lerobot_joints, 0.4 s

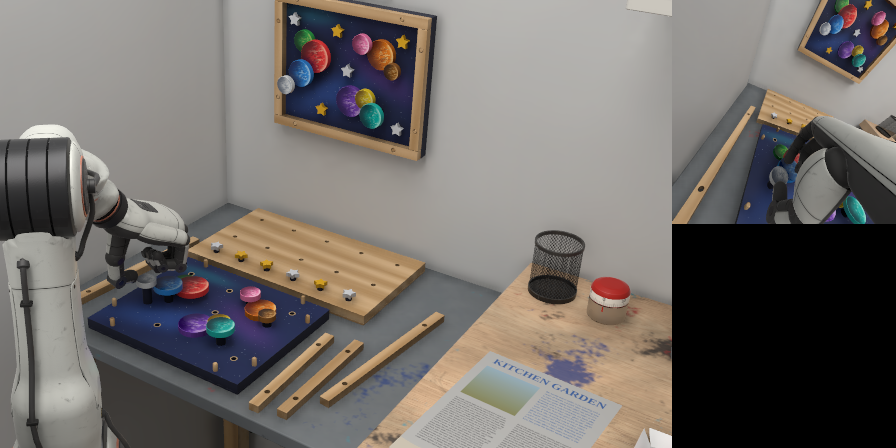R joints -44 -2 120 -59 49 78, 508 303 74, 8 13 -99, 97 -26 4, 19, tips 25 38 155, 24 96 156, 8 62 105, -14 57 93, -30 55 84. Torso joints 340. Base. Camera -470 -688 886, 75 47 -46, 55 -84 3
{"j1.pos": -43.8, "j2.pos": -1.8, "j3.pos": 120.3, "j4.pos": -58.6, "j5.pos": 49.0, "j6.pos": 78.3, "grip.pos": 14, "thumb_x.pos": 24.5, "thumb_y.pos": 38.1, "thumb_z.pos": 154.8, "index_x.pos": 24.0, "index_y.pos": 95.6, "index_z.pos": 156.2, "middle_x.pos": 8.4, "middle_y.pos": 62.1, "middle_z.pos": 105.0, "ring_x.pos": -14.3, "ring_y.pos": 57.4, "ring_z.pos": 93.2, "little_x.pos": -30.4, "little_y.pos": 55.5, "little_z.pos": 84.3, "t1.pos": 340.3, "forward.pos": 0.0, "left.pos": 0.0, "turn_left.pos": 0.0}

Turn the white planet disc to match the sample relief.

{"j1.pos": -43.6, "j2.pos": -1.0, "j3.pos": 121.7, "j4.pos": -59.7, "j5.pos": 46.7, "j6.pos": 80.7, "grip.pos": 14, "thumb_x.pos": 24.5, "thumb_y.pos": 37.3, "thumb_z.pos": 154.8, "index_x.pos": 23.8, "index_y.pos": 95.5, "index_z.pos": 156.1, "middle_x.pos": 8.3, "middle_y.pos": 62.2, "middle_z.pos": 105.2, "ring_x.pos": -14.5, "ring_y.pos": 57.5, "ring_z.pos": 92.5, "little_x.pos": -30.0, "little_y.pos": 55.5, "little_z.pos": 84.3, "t1.pos": 340.4, "forward.pos": 0.0, "left.pos": 0.1, "turn_left.pos": 0.0}
